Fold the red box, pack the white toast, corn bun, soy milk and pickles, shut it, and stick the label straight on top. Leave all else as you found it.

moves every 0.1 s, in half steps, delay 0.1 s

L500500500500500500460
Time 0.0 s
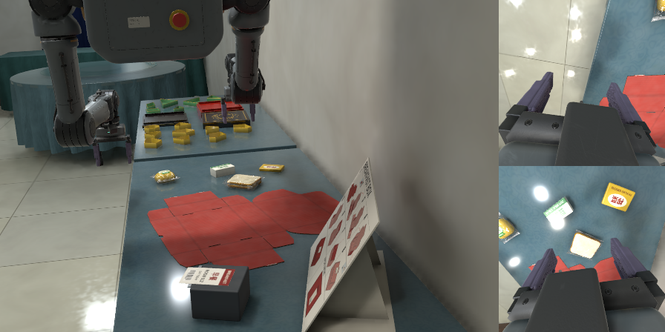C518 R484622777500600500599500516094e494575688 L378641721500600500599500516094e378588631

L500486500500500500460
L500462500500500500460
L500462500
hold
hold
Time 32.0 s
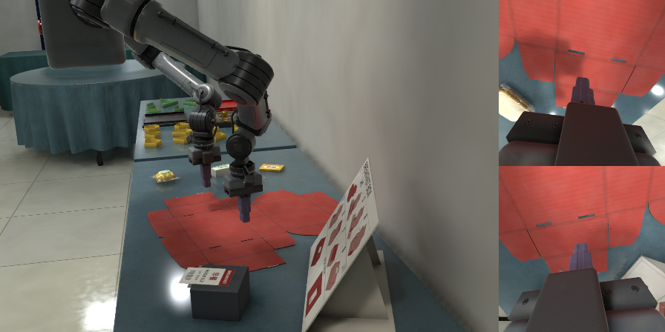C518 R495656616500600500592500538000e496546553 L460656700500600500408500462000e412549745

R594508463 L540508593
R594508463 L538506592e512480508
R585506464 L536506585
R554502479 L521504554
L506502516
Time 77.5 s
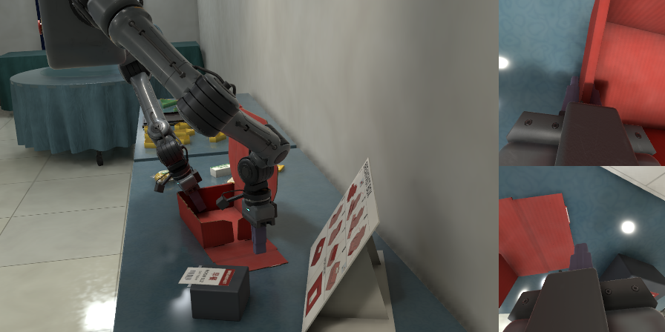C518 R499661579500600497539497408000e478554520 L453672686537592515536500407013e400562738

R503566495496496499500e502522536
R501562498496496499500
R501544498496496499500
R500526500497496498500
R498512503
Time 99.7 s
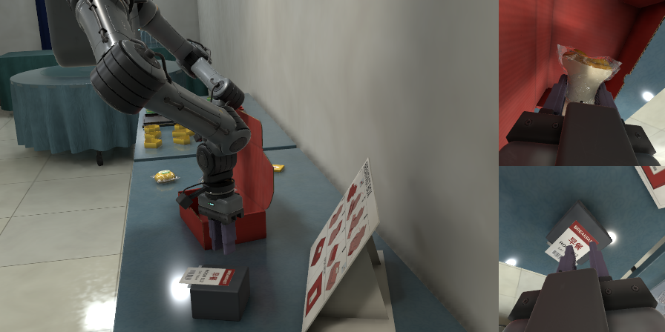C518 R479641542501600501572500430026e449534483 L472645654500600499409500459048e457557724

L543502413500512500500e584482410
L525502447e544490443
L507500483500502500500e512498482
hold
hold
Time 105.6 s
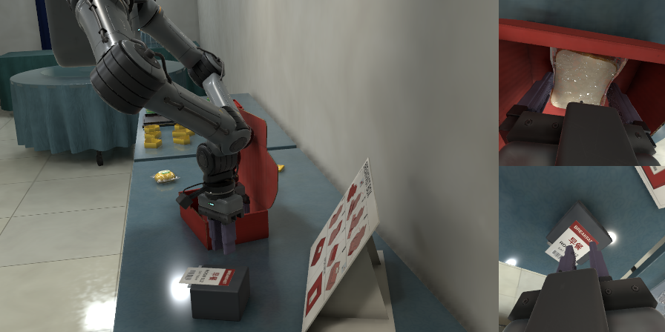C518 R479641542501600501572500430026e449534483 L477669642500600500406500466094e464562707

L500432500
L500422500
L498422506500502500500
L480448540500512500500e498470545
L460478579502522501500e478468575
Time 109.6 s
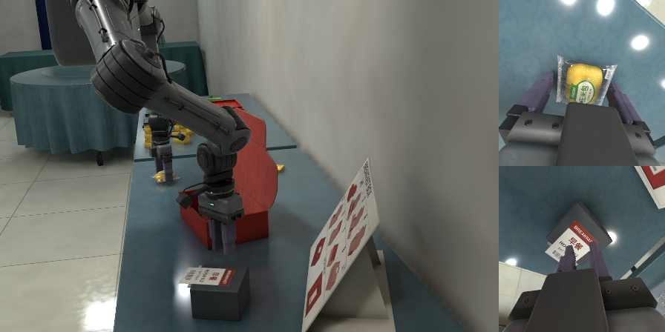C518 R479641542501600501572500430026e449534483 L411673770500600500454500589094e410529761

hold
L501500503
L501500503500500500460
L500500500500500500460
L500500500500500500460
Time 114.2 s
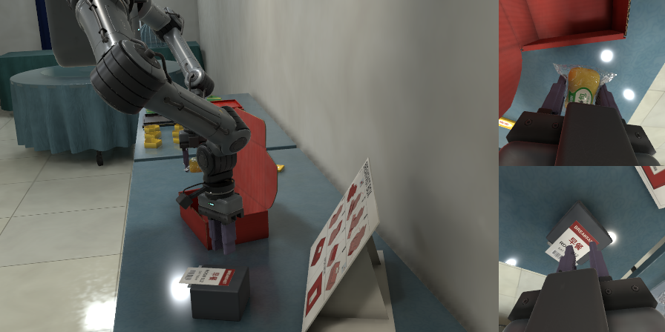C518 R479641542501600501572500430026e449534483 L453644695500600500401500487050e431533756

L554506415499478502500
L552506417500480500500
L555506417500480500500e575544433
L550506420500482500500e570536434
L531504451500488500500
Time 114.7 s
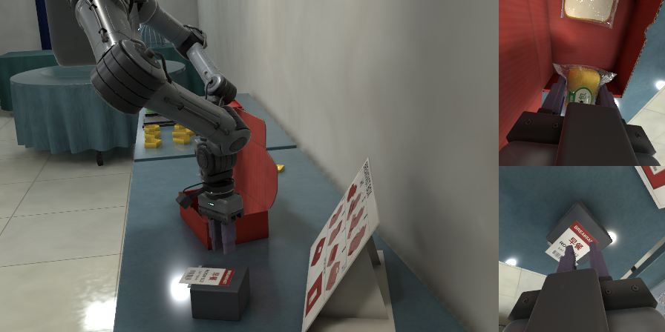C518 R479641542501600501572500430026e449534483 L468645672500600500405500468050e451546739

hold
hold
L499500502
hold
hold
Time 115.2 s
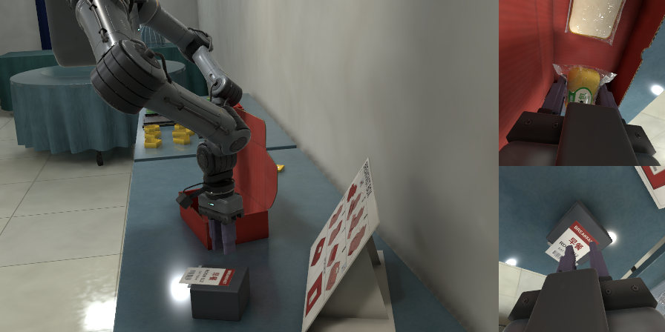C518 R479641542501600501572500430026e449534483 L469646670500600500406500466050e453547738

L500538500500498500500
L502576501
L500588500500498500500
L499584502500496500500
L500570500
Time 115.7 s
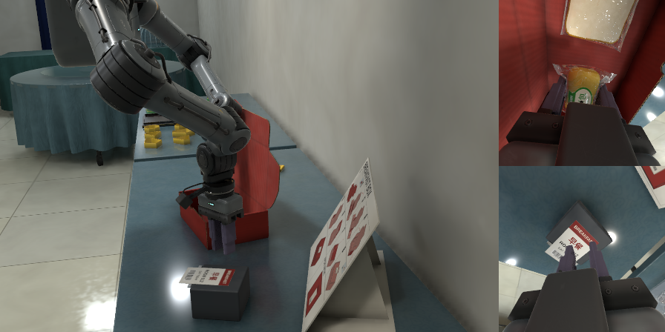C518 R479641542501600501572500430026e449534483 L469664670499600500407499464050e451555733

L500554500
L502540501499498497500e502512487
L501530503501498498540
L502514501500500500500
hold
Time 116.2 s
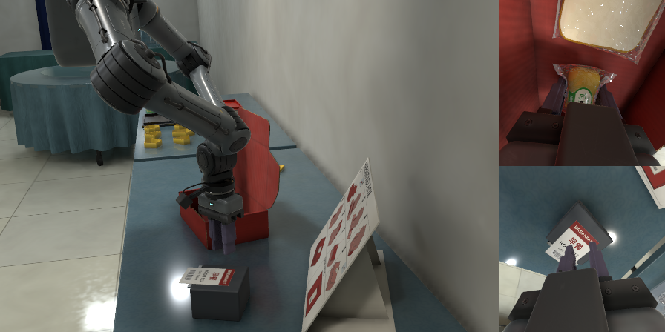C518 R479641542501600501572500430026e449534483 L469674670500600500407500463057e451558729

hold
hold
hold
L500496500
L500480500
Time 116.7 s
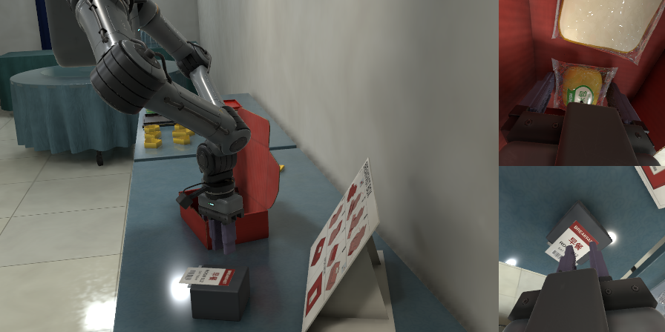C518 R479641542501600501572500430026e449534483 L469674671500600500407500463090e451558729

L500460500
L502440501
L500424500
L500416500
L495418507e506464526
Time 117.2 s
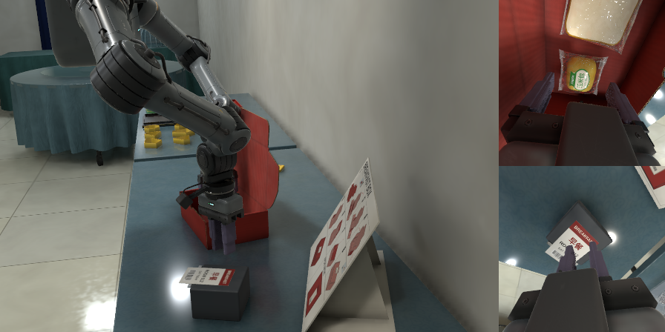C518 R479641542501600501572500430026e449534483 L469658671500600500407500463090e451554734

L475442536500498500500
L453470567
L439484584502496501500
L442484584
L444484581499496502500
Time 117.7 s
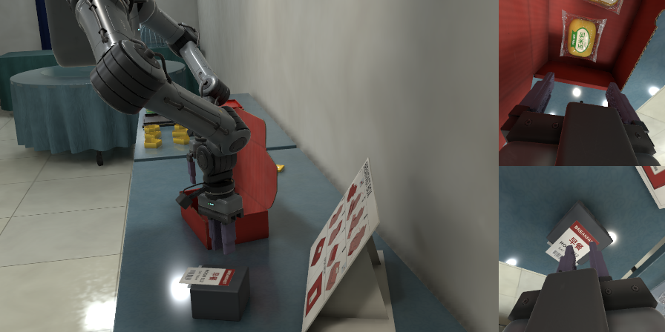C518 R479641542501600501572500430026e449534483 L458646688500600500408501460090e437540751

L446486585499496502504
L453488589500496500500
L461492592500496500500
L470498596500496500500
L478502599500494500500
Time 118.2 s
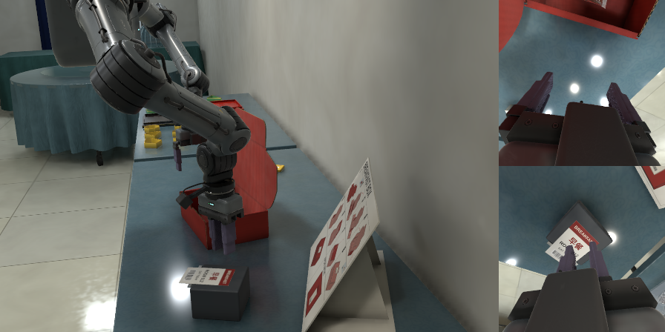C518 R479641542501600501572500430026e449534483 L446643713500600500410500457094e417523762

L492502599500494500500
L507506599500494500500
L522510598
L532512595500496500500
L537514594500494500500
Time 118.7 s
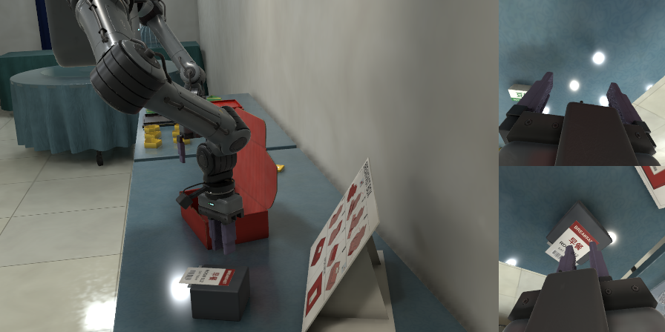C518 R479641542501600501572500430026e449534483 L449645740500600500412500453094e410516764

L538514592500494500500
L537514594501494498500
L537514594501494498500
L538514592500496500500e535516495
L538512592500496500500e541520494
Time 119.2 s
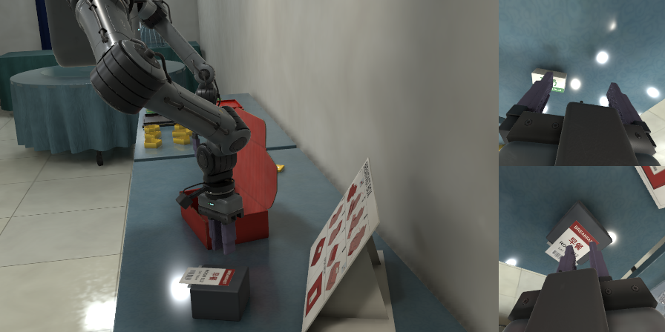C518 R479641542501600501572500430026e449534483 L458649763500600500415500448094e414518763

L540512593501494498500
L530514586502494501500
L520508552
L510502517
hold
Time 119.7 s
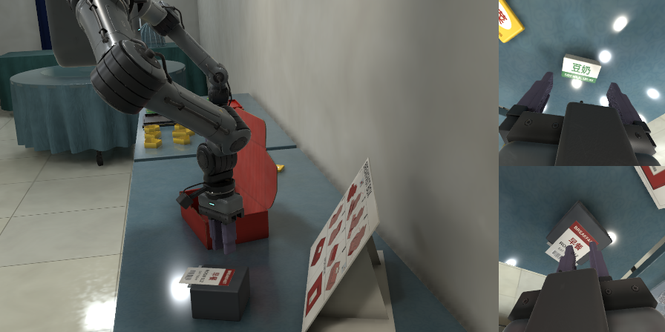C518 R479641542501600501572500430026e449534483 L467652783500600500416499445094e424525761

hold
L498532503501504498500
L497564505500506500500
L496568499500506500500
L500552500
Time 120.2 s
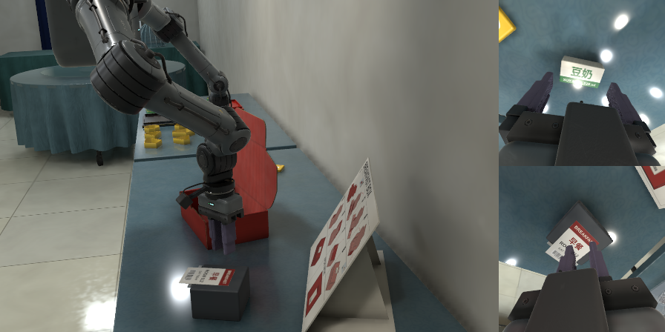C518 R479641542501600501572500430026e449534483 L466661784500600500415500448094e427530758

L499540502
L500536500
L500536500
L500532500
L500520500
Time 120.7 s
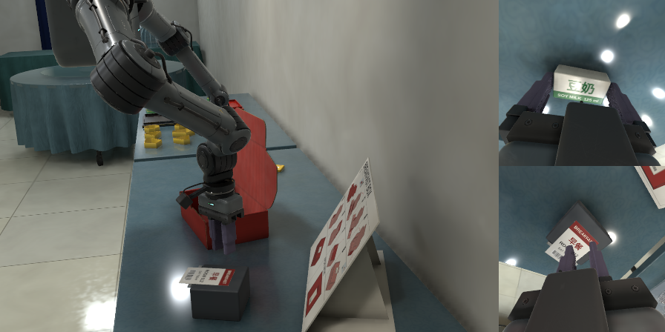C518 R479641542501600501572500430026e449534483 L466672784500600500414500448094e432541752

hold
hold
L502498501500500500497
hold
L500500500
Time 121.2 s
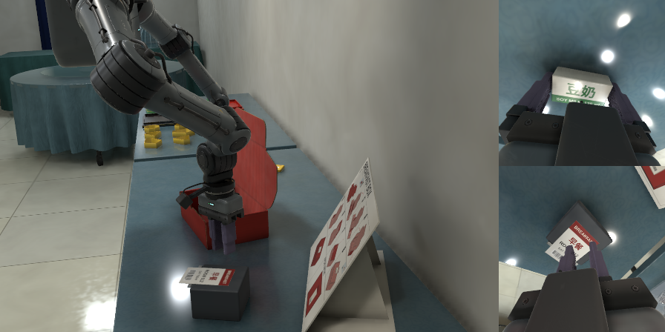C518 R479641542501600501572500430026e449534483 L466674784500600500414500448094e434544750

hold
L500500500500500500497
hold
L500500500500500500497
hold
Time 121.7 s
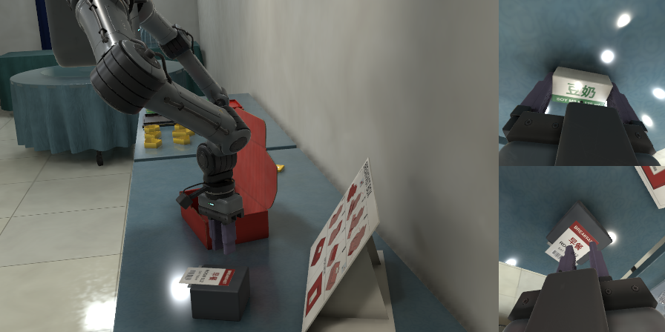C518 R479641542501600501572500430026e449534483 L466674784500600500414500448085e434544750

L500500500500500500497
hold
L500496500
L500478500
L502452501
L499422504
L499412502
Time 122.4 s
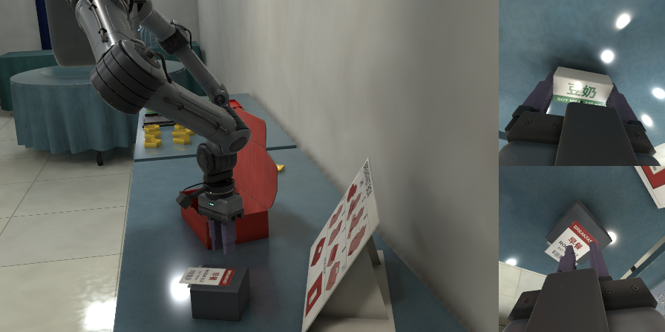C518 R479641542501600501572500430026e449534483 L466666784500600500414500448085e429534757

L499442502
L499480497
hold
L500500500
L498496499500498500500
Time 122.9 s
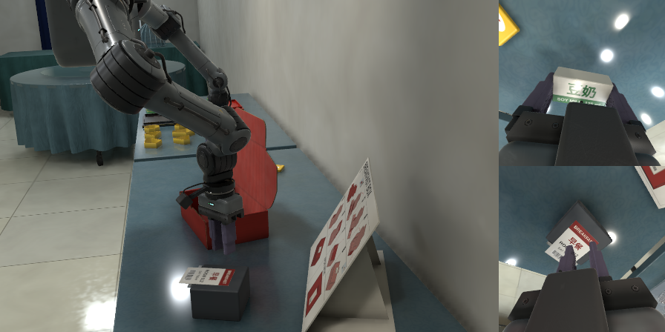C518 R479641542501600501572500430026e449534483 L466656784500600500414500448085e425528760

L492478480500486500500
L484458460500472500500
L479454446500464500500
L477460438499464502500
L475474424499464502500
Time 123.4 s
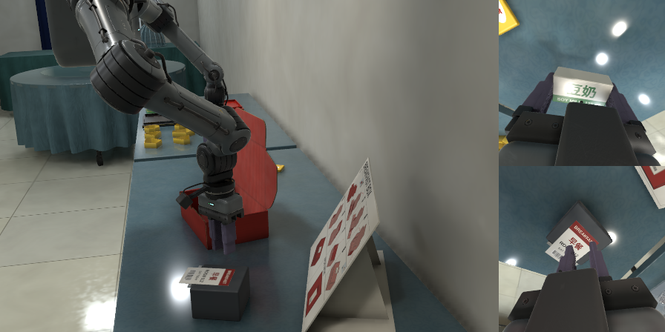C518 R479641542501600501572500430026e449534483 L462648774500600500428500431085e416519763

L470486416498466499500
L466492411498466499500
L466494408500464500500
L467496407500464500500
L467496407499466502500
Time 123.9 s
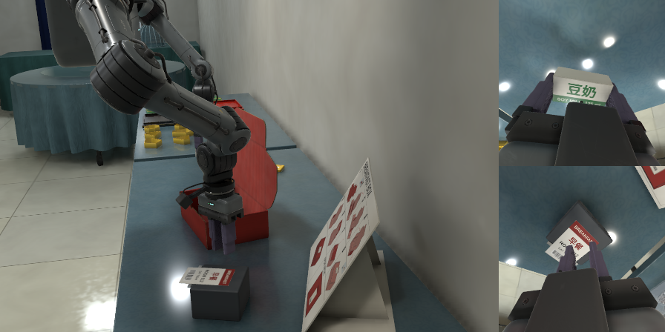C518 R479641542501600501572500430026e449534483 L454644750500600500455501411085e410515764

L467496407499466502500
L470496406498464499500
L477496406498464499500
L488496404500466500500e528526495
L503498405500466500500
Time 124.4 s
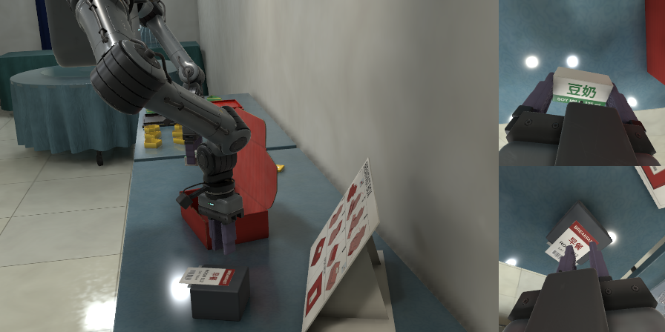C518 R479641542501600501572500430026e449534483 L445643724500600500488500401085e412519763

L514500403500466500500
L513502400499468502500
L518502400499470502500
L518502403500474500500
L519504402500480500500
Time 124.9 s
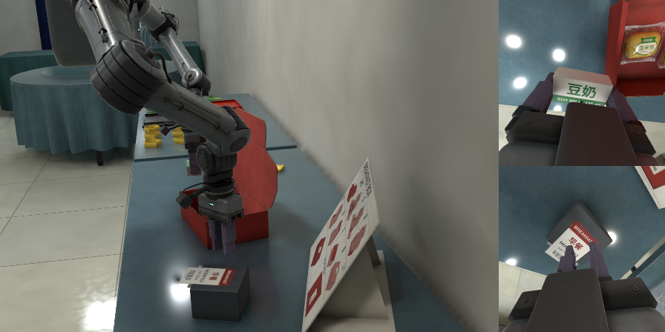C518 R479641542501600501572500430026e449534483 L448644700500600500516500401085e424531759

L518506400500482500500
L518506400500484500500e570564437
L518506400500484500500e569562428
L518506408500486500500e558558426
L510504444499490502500e535534453
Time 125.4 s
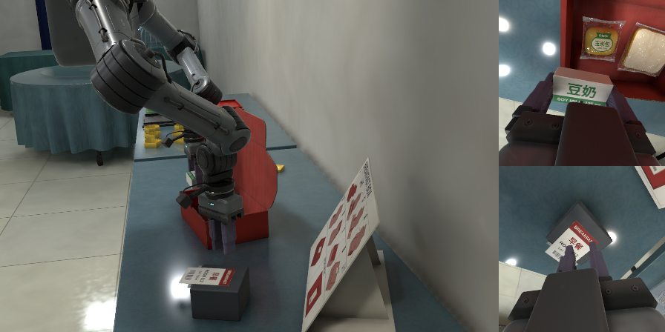C518 R479641542501600501572500430026e449534483 L454645669500600500534500406085e445553738

L501500484
L499498504500500500500
hold
L499506497
L500536500
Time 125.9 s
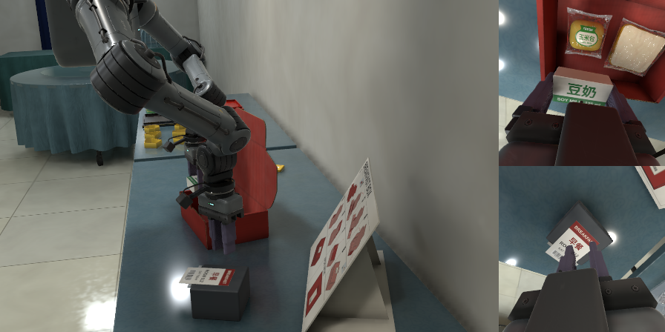C518 R479641542501600501572500430026e449534483 L454646665500600500537500407085e446554737

L499568502
L499582502
L500582500e493520483
L501568503e499516484
L502550501e499512487
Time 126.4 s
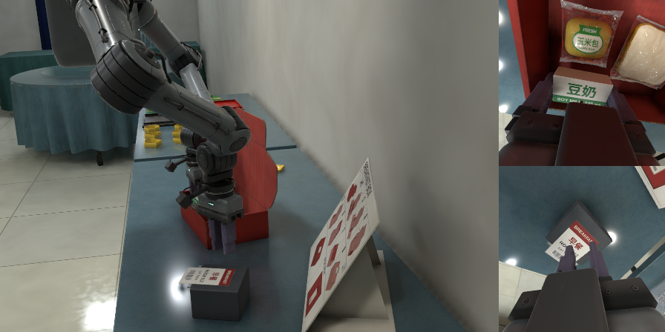C518 R479641542501600501572500430026e449534483 L454663665499600500537500407085e443559733

L499536502
L500528500500500500509
hold
L500502500
hold
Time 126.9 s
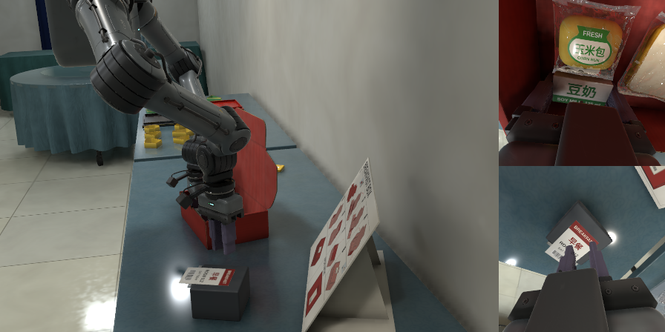C518 R479641542501600501572500430026e449534483 L454673665499600500537500407085e443562730

L500500500
hold
L502496501
L500480500
L500462500
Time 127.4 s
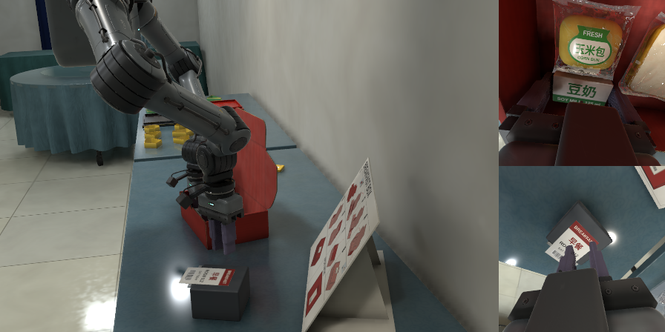C518 R479641542501600501572500430026e449534483 L454672665500600500537500407094e443562731

L500442500
L500428500e506478519
L500420500e512476518
L502422501e513478514
L499452502
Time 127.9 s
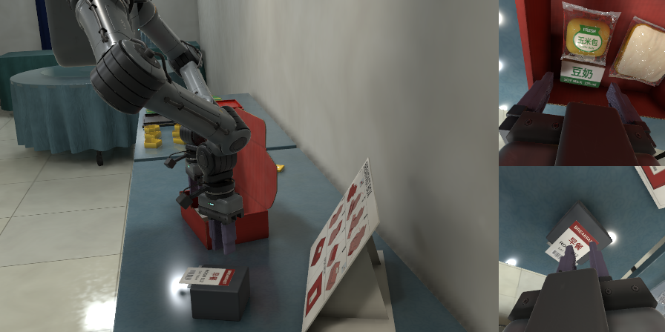C518 R479641542501600501572500430026e449534483 L454656665500600500537500407094e444557735

L500484500
L498500499500500500500
hold
hold
R490472476 L493492541500502500486
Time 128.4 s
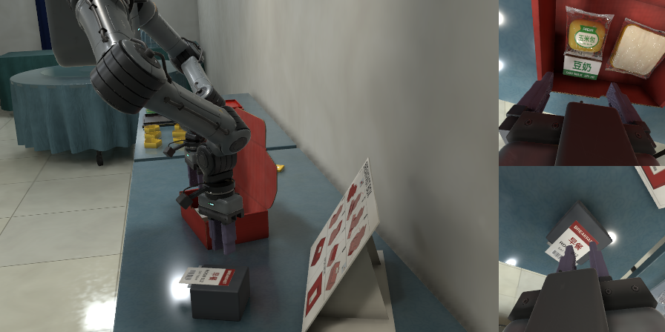C518 R479641542501600501572500430026e449534483 L454649665500600500537500407094e444555736

R480444452 L486486583500504500500
R473434445499500502500 L481484598500504500500
R473436445 L481482598500506500500
R475436444 L483482598500506500500
R478440448499498502500 L483484598500504500500
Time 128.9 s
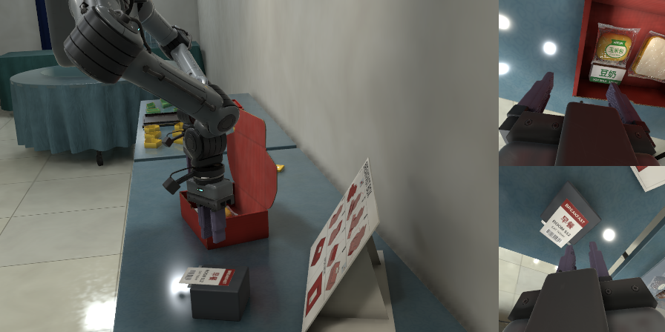C518 R473626529501600500571500430026e439513475 L450645688500600500533500405080e429539754

R487462469 L482484597500504500500
R497488491 L483484598500506500500
L484486601500506500500
L482488600500504500500
L483490598500504500500
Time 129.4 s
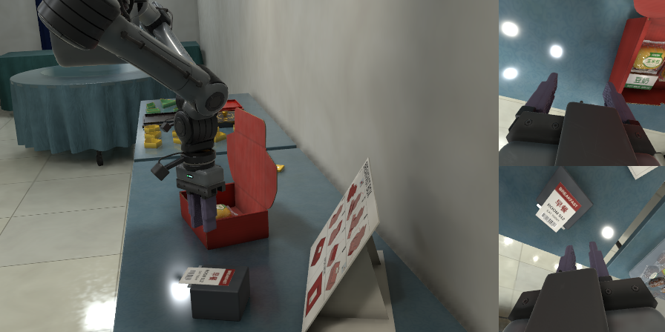C518 R471619524500600500572500431026e436507474 L446641715500600500528500404080e412519763

L485492599500506500500
L488496599500506500500
L490498600500504500500
L490498600500504500500
L491498601501506498500
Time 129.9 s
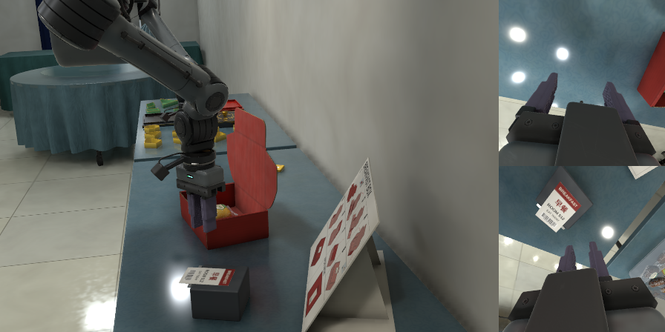C518 R471619524500600500572500431026e436507474 L443640740500600500524500403080e405509765

L490500600501506498500
L490500600500504500500
L490500600500504500500
L490500600500506500500
L490500600502506501500
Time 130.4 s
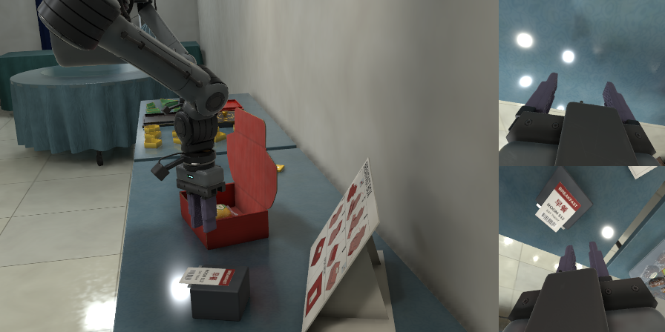C518 R471619524500600500572500431026e436507474 L440640771500600500518500402080e402505765

L491500598502504501500
L491500598500504500500
L490500600500506500500
L490500600500506500500
L490500600
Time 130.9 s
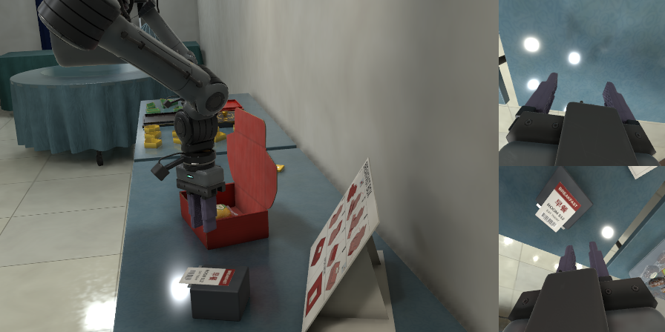C518 R471619524500600500572500431026e436507474 L437640799500600499513499401080e406511764

L490500600503504499500
L491500594503506499500e547554491
L495500557e536538493
L502498521e514512497
hold
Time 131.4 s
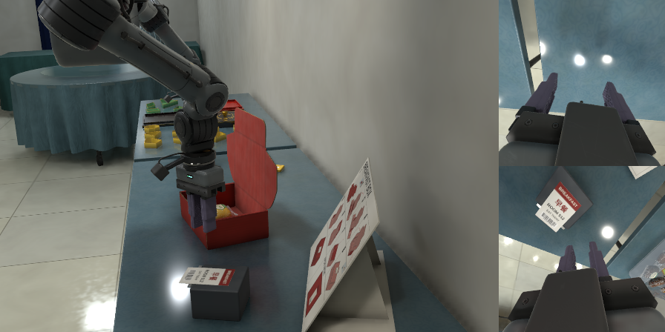C518 R471619524500600500572500431026e436507474 L436639819501600499509499400080e414522763

hold
B500500499
B500500492
B500500477
B501500461
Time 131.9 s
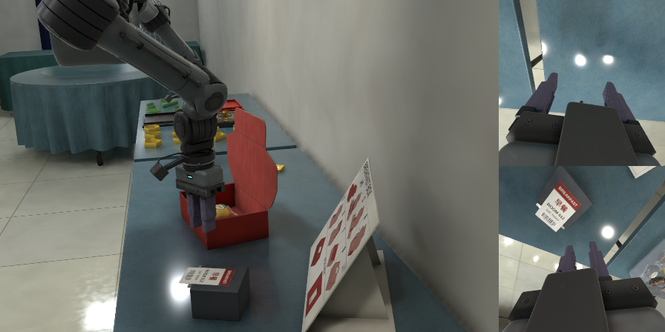C518 R469619523500600500571500429026e431507473 L439640819500600500507500400080e419522762

B501501448
B501501439
B501501434
B501500433
B501500436
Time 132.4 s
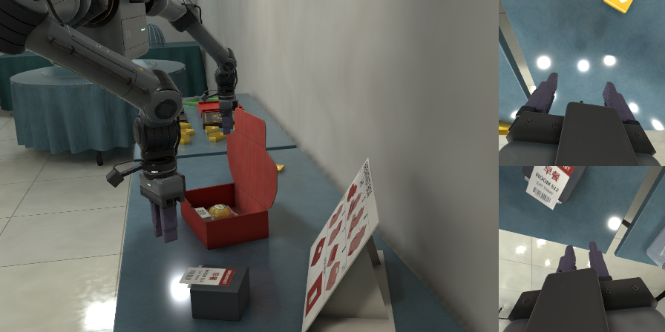C518 R447619511500600500554500416026e398507471 L483640807500600500485500401080e453522756

B501501443
B500501455
B500500470
B500500485
hold
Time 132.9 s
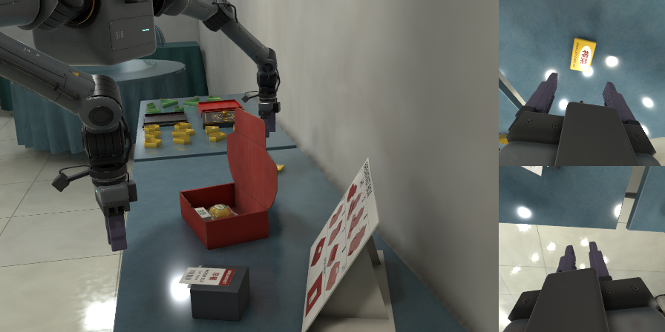C518 R428619506500600500538500408026e376507474 L515640791500600500468500405080e473522747

hold
hold
hold
hold
hold
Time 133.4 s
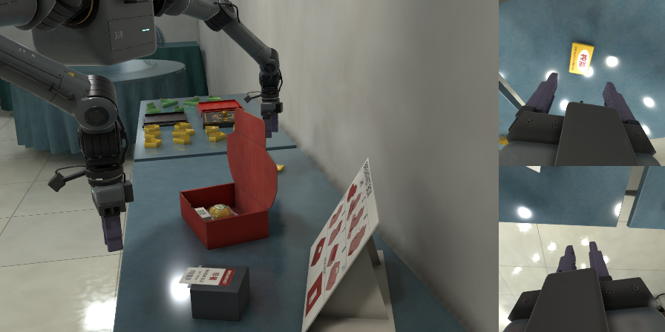C518 R428619506500600500538500408026e376507474 L515640791500600500468500405080e473522747

R500502500 L500502500
R500510500e500510500 L500510500e500510500
R500524500e500524500 L500524500e500524500
R499538502e500538500 L500538500e501538498
R500548500e503546499 L500550500e502548497
R500550500e503546499 L500550500e502550497
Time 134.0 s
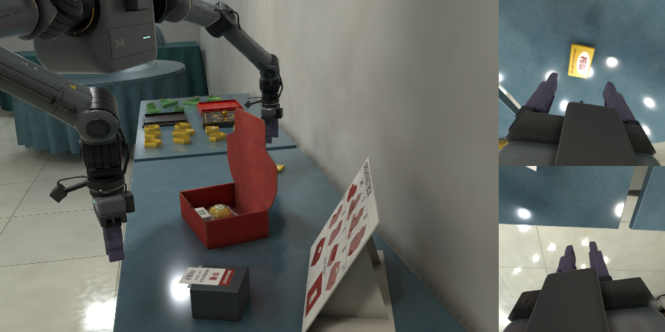C518 R428627506500600500538500407026e376515474 L515648791500600500468500405080e473530747

R500544500e500542500 L500542500e501544498
R500538500e500538500 L502538501e500538500
R500538500e500540500 L500540500e500540500
R500540500e500540500 L500540500e500540500
R500538500e500538500 L499536502e499536502
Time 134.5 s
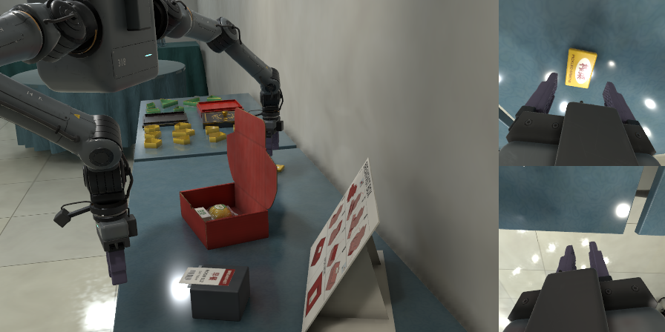C518 R428639506500600500538500408026e377526474 L515660791500600500468500405080e474542746

R500536500e500536500 L500536500e499534502
R500532500e497534501 L500532500e498532503
R500522500e497528501 L501522498e495524507
hold
hold
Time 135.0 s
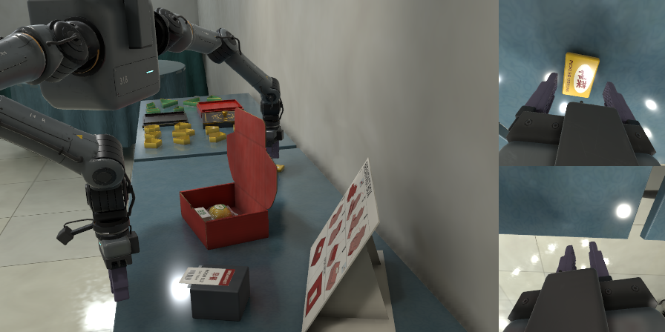C518 R428646506500600500538500408026e376534474 L515666791500600500468500405080e473548748

hold
hold
hold
L497520505
L494538508
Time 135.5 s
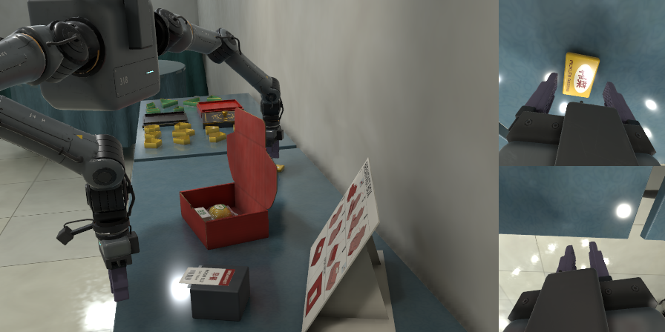C518 R428646506500600500538500408026e376534474 L515667792500600500468500405080e473548747

L493542503
L497534501
L501518503500502500500
hold
hold
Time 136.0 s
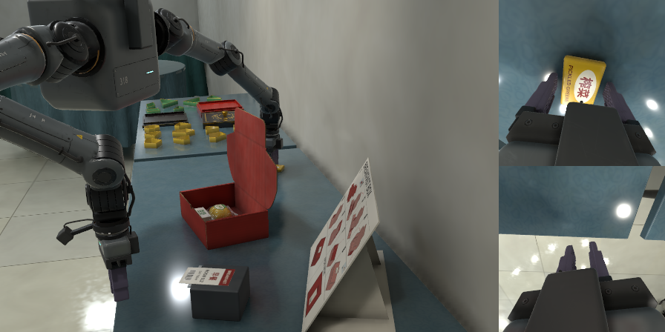C518 R428646506500600500538500408026e376534474 L514675792500600500467500405080e476559742

L500500500500500500497
hold
hold
hold
L500500500500498500497
hold
